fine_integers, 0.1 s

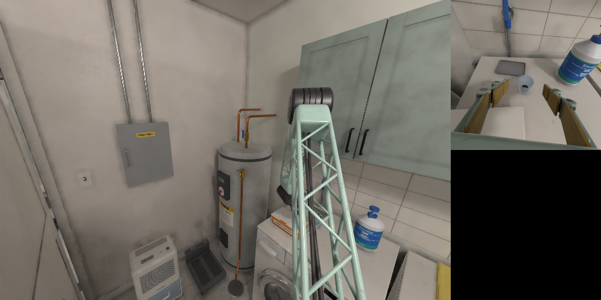R 378 -771 120, -13 -75 -65, -98 17 0, 100. Base. Camera 55 155 775, 78 -57 -27, -59 -81 0
37807,-77081,11995,15316,-18250,7096,9985,0,0,0

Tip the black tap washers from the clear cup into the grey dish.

37892,-77017,11924,15313,-18214,7106,9985,2,3,-1
